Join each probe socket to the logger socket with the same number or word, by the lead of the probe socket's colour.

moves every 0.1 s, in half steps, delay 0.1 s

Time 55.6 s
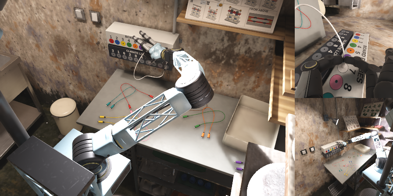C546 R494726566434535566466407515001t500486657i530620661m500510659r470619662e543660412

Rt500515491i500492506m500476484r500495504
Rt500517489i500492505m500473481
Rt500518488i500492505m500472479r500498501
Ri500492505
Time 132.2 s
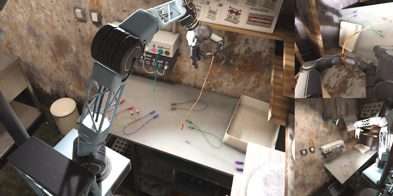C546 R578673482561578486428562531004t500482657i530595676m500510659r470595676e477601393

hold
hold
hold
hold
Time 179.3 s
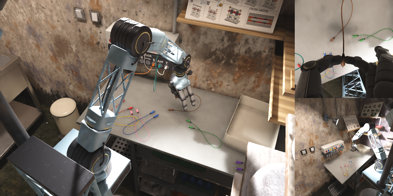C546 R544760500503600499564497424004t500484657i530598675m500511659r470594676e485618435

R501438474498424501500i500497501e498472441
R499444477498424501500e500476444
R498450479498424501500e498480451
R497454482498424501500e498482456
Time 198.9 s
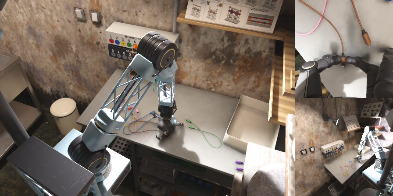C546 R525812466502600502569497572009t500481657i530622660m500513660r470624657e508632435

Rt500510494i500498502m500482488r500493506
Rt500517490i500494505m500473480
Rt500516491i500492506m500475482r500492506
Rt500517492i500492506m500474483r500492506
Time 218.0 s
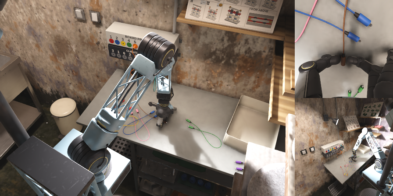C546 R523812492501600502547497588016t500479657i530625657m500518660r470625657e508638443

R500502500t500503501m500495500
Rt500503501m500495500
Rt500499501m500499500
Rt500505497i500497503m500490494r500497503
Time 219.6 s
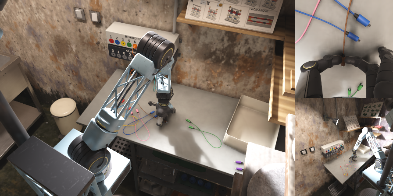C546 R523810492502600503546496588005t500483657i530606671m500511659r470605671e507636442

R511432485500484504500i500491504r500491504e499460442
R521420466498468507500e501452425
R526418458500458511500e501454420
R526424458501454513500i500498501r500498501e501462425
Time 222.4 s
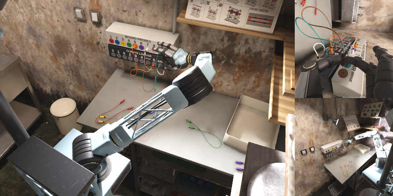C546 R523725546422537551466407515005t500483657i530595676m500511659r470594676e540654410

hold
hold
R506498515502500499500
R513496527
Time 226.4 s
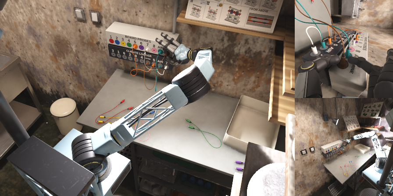C546 R527725557425536555465407514021t500477658i530625657m500521660r470623658e541659418

R498498494502504499500
R496500489502510499500r500501500
R494498485504514499500
R494498485504516499500
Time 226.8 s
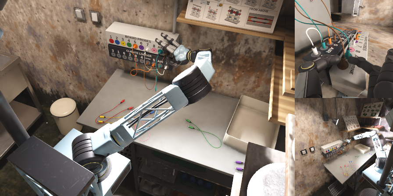C546 R526725556428536559465407514021t500477658i530625657m500521660r470625656e541658415

R495500487504514499500
R496502489504510499500
R497500493502506499500
hold
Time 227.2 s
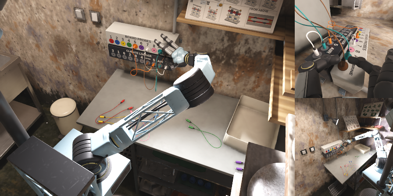C546 R525725554433535566466407515021t500477658i530625657m500521660r470625657e541654407

hold
Rt500502500m500499500
Rt500505500m500495500
R500500500
Rt500504500m500495500
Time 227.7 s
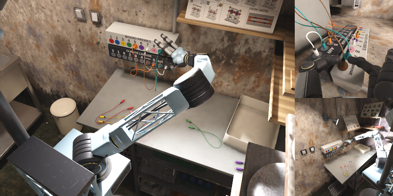C546 R525725553434535566466407515018t500478658i530625657m500520660r470625657e541653406

Rt500503500m500495500
Rt500503500m500495500
Rt500503500m500495500
Rt500504500m500495500
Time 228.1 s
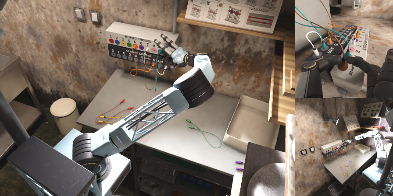C546 R525725553434535566466407515008t500482658i530625657m500514660r470625657e541653406

Rt500501500m500495500
Rt500506496i500498501m500490494r500498502
Rt500512492i500495504m500480486r500495505
Rt500518487i500493506m500473478r500492507
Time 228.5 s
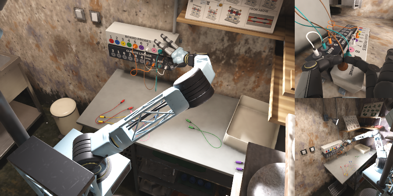C546 R525725553434535566466407515003t500484658i530623658m500510661r470624658e541653406

Ri500492506r500491507
Rt500519488i500492506m500472479r500492506
Ri500492506r500492506
Ri500492505r500492505
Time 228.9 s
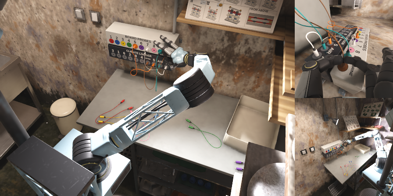C546 R525725554434535566466407515000t500486657i530614665m500509660r470614666e541653407

Ri500492505m500471479r500492505
Ri500492505r500493504
R503498501t500519488i500492505r500493504
R503498503i500492505m500471478r500493504
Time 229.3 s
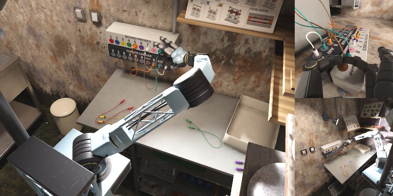C546 R525725554433535566466407515000t500486658i530605671m500509660r470605671e541653407

R506498504
R507498508i500496502r500496502
R509498512
R510498513
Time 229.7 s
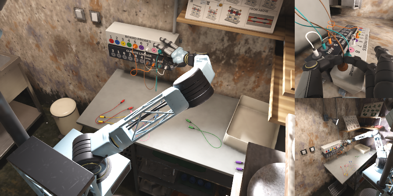C546 R525725554433535566466407515000t500486658i530598675m500509660r470599675e541654407

R512498515i500498500r500498501
R514498518
R514498520i500498501r500498501
R513498523
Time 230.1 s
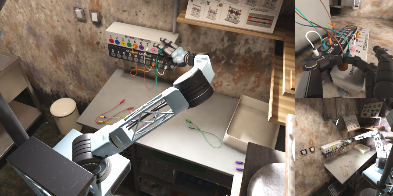C546 R525725554433535565466407515000t500486658i530596676m500509660r470597676e541654408

hold
hold
R506498510
R501498502500500500500m500471479
R500498500t500512492i500507496m500480486r500507496
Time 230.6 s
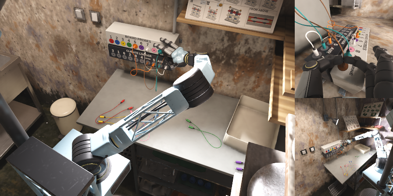C546 R525725554434535566466407515000t500486658i530595676m500509660r470597676e541654407

Rt500499498i500520488m500498495r500519488
Rt500490501i500521487m500511499r500521487
R501500502t500488502i500516490m500514500r500519487
Rt500488502i500513490m500515501r500513490
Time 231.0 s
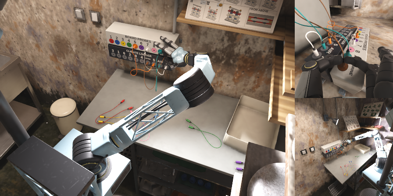C546 R525725554433535566466407515004t500484657i530610668m500511659r470611667e541654407

Rt500494500i500510492m500507501r500508493
Rt500498499
Rt500501499m500499500
hold
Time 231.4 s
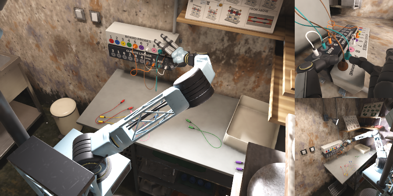C546 R525725554433535566466407515026t500474658i530623658m500524660r470624657e541654407

hold
hold
R505494481
R509490458e495480470
R501482426e488462442
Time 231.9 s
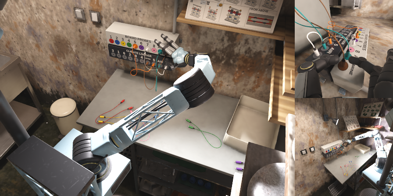C546 R526725552433535566466407515025t500475658i530624657m500523660r470625657e541653406

R486476403
R466466385
R460468376497494497500
R488512391490476480500
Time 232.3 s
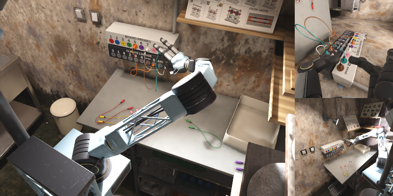C546 R522719531434535566466407515024t500475658i530624657m500523660r470625657e537643390

R526564413482458464500
R554602434477448453500
R558612441480444450500
R560612444485442446500e499514575
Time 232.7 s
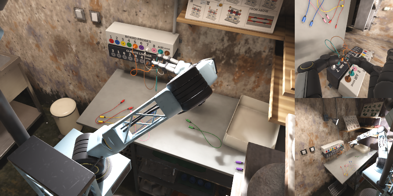C546 R527733513431559542439421511024t500475658i530624657m500523660r470625657e532637389

R563614452490442446500e497512570
R564610460493440445500
R563604465498440445500
R566596472500440446500
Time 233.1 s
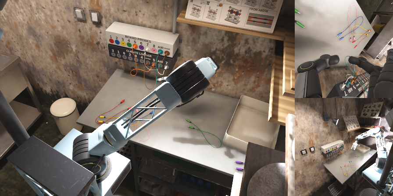C546 R540757502447584513416449483024t500475658i530624657m500523660r470625657e533641401

R566590476504438449500
R564586482507438452500
R562580482510442455500
R552568486513450461500
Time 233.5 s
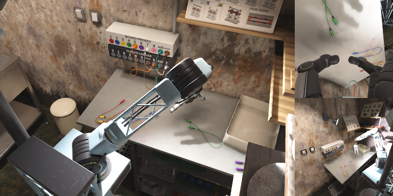C546 R554775497474597501420479444024t500475658i530624657m500523660r470625657e533643408

R539558489512460470500
R522552496506478483500
R509544501502492493500
R503528501
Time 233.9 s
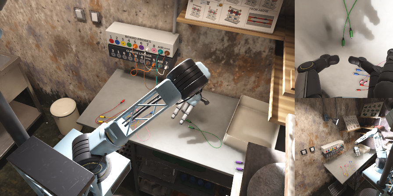C546 R561787495490599503433496426024t500475658i530624657m500523660r470625657e534645409

hold
hold
hold
R503518497499502496500
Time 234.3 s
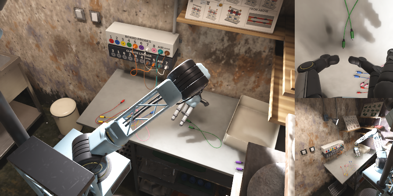C546 R562790495491600503433496426024t500475658i530624657m500523660r470625657e535646410

R507536491495504491500
R510556487492504490500
R510566487493506492500
R507568491495504493500
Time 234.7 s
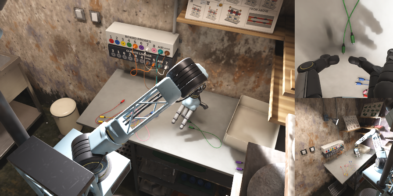C546 R563798493496600499431496427024t500475658i530624657m500523660r470625657e535648414

R505560496
R500546500
R501532497
R500522500
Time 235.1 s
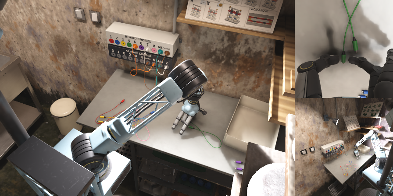C546 R564810492498600498430497428024t500475658i530624657m500523660r470625657e537655420

R500516500
R500508500
hold
R499502498
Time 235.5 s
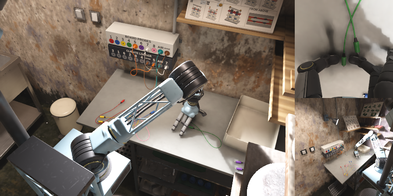C546 R564812492498600498430497428024t500476657i530624657m500523660r470625657e538657421

Rt500500501m500499501
Rt500504501m500496501
Rm500495500
Rm500495500
Rt500503500m500495500
Rt500503500m500495500
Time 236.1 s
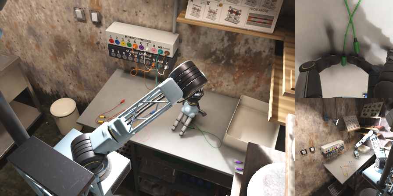C546 R564812492498600498430498428017t500479657i530624657m500519660r470625657e537656421

Rm500495500
Rt500503500m500495500
Rt500499501m500499500
Rt500505497i500497503m500490494r500497503
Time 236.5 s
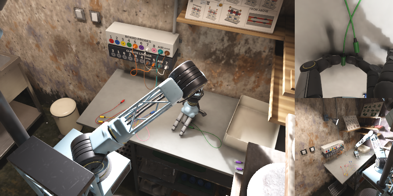C546 R564812492498600498430497428010t500481657i530624657m500514660r470625657e537656421

Rt500512493i500493506m500480487r500493506
Rt500517489m500473480r500493506
Ri500492506m500475482r500492506
Rt500518490i500492506m500474483r500492506
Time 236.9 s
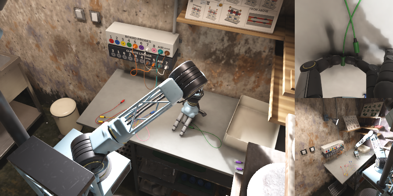C546 R564813492498600498430497428006t500482656i530619662m500511658r470620661e538657421

Ri500492506r500492506
Ri500492506r500492506
Ri500492505m500473482r500492505
R501500502i500492505r500492505
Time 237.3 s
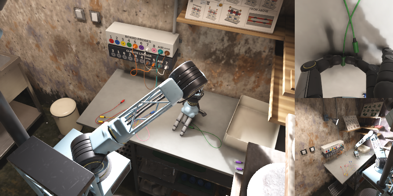C546 R564812492498600497430496428005t500484657i530615665m500512659r470615665e538657421

R501492502i500492505r500492505
R501482502i500492505r500492505
R500466500i500492505r500492505
R494452500504502499500i500492505r500492505
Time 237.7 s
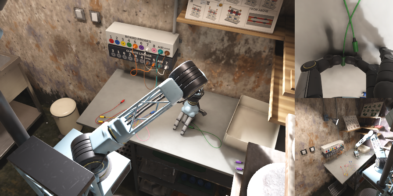C546 R564811492498600497430496428005t500484657i530608670m500512659r470608669e537656421

R462442508507512495500i500492505r500492505
R429438515510524492500r500492504
R401436521513530489500
R395436522515532488500i500499500r500498501
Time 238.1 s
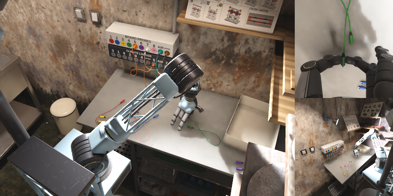C546 R557800493501600502424502435005t500484657i530599675m500512659r470599675e529644419

R402442519513532489500i500501499r500498501
R410448518508530488500
R415452518508526488500i500498500e404442523
R417454519508524486500e417452513
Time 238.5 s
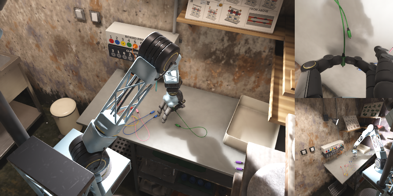C546 R537787497512599510412515454005t500484657i530599675m500512659r470596676e506625426

R421456518506524487500e426460509
R424458519505524485500i500498501e431466510
R424462521505522485500e436472508
R428464519505522485500e432476514
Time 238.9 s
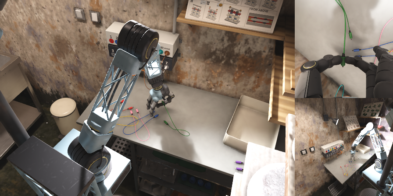C546 R520778501524596512408526471005t500484657i530596676m500511659r470595677e490616428

R429466521505520485500e426478520
R429466521504518481500e425482523
R430468523505518479500e430488525
R430468525505518479500
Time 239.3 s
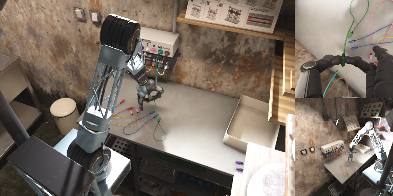C546 R506771505536593511409538485005t500484657i530594676m500512659r470595677e475611432

R427470528504518477500
R422468532505518474500
R419468534504518471500
R420468538502518467500
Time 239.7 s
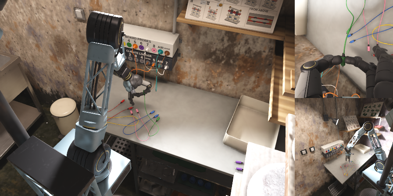C546 R491764511553585508415553499005t500484657i530594676m500512659r470595677e461611438

R425468544500520466500
R427468550498522462500
R436468551496524457500
R444470554494526451500
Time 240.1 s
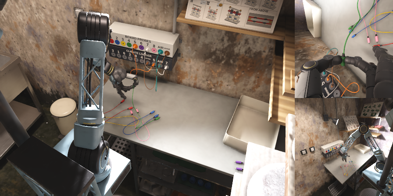C546 R476756520572569500431572510005t500484657i530594676m500512659r470595677e448617451

R462476568493526454500
R491488594493520464500
R521498610494512479500e485594583
R545506616498504490500e506582566
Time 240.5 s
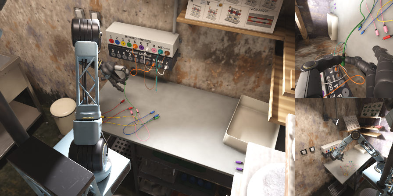C546 R468750534588544484458589516005t500484657i530594676m500512659r470595677e436635471

R550506607500500496500e514568552
R545506588e513556540
R535504568
R528502549t500518490m500472481
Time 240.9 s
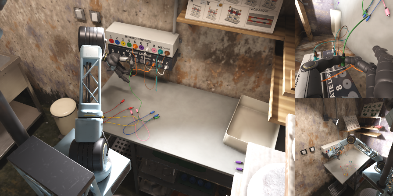C546 R476751556590540481463591516005t500484657i530594676m500512659r470595677e437649483

R519500533
hold
hold
hold
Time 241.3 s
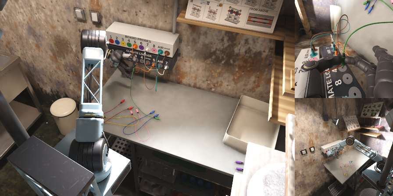C546 R479752564590540482463591516005t500484657i530594676m500512659r470595677e438654486

hold
hold
R512502504
R523506510
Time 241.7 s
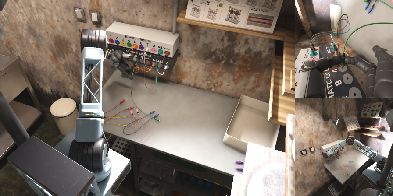C546 R479752564590540482463591516005t500484657i530594676m500512659r470595677e438654486

R533510517
R531508520
R524506518
R517504517500500500500
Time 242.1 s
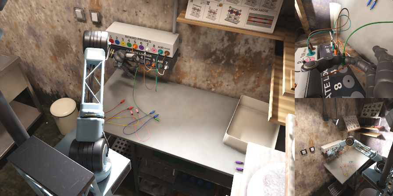C546 R485753567590540482463591516005t500484657i530594676m500512659r470595677e440657487

R511502513
R508502510
R509502507
R508502505
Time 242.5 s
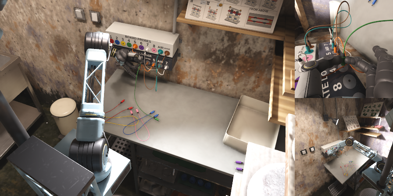C546 R488754570590540482463591516005t500484657i530594676m500512659r470595677e441659489

R508502505
R508502505
R508500505
R507498508
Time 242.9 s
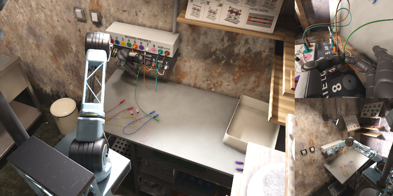C546 R489754571590540482463591516005t500484657i530594676m500512659r470595677e441660489

R504498509500500500500
R500496511502498499500
R499496513502498499500
R497496514502498499500
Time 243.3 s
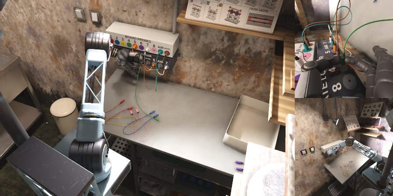C546 R489754571590540485462591515005t500484657i530594676m500512659r470595676e441660489

R497496514
R499496515
hold
hold
